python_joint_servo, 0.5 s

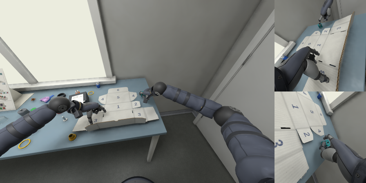R joints 64 38 -70 96 45 -66 19, 618 -146 41, 12 -22 -97, 83 56 -3, 0, tips 30 83 87, 25 129 106, 5 41 64, -10 37 59, -21 38 55. L joints 45 61 -50 114 74 -58 6, 493 199 58, -7 -12 -99, -76 64 -2, 61, tips 15 5 125, 15 -98 125, 6 -44 74, -10 -40 66, -21 -39 60. Torso joints 630. Base. Camera 135 -9 551, 76 -8 -65, -10 -99 0
right.servo_j([1.117, 0.659, -1.227, 1.676, 0.785, -1.148, 0.334])
right.gripper.move(0.000)
right.move_thumb(0.030, 0.083, 0.087)
right.move_index(0.025, 0.129, 0.106)
right.move_middle(0.005, 0.041, 0.064)
right.move_ring(-0.010, 0.037, 0.059)
right.move_little(-0.021, 0.038, 0.055)
left.servo_j([0.786, 1.057, -0.877, 1.991, 1.300, -1.015, 0.111])
left.gripper.move(0.061)
left.move_thumb(0.015, 0.005, 0.125)
left.move_index(0.015, -0.098, 0.125)
left.move_middle(0.006, -0.044, 0.074)
left.move_ring(-0.010, -0.040, 0.066)
left.move_little(-0.021, -0.039, 0.060)
torso.move(0.630)
base.move(0.000, 0.000, 0.000)

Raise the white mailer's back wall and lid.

right.servo_j([1.160, 0.682, -1.341, 1.715, 0.661, -1.091, 0.121])
right.move_index(0.026, 0.134, 0.103)
right.move_ring(-0.010, 0.038, 0.059)
right.move_little(-0.021, 0.038, 0.056)
left.servo_j([0.662, 1.191, -0.823, 2.059, 1.158, -0.900, 0.495])
left.move_index(0.015, -0.099, 0.125)
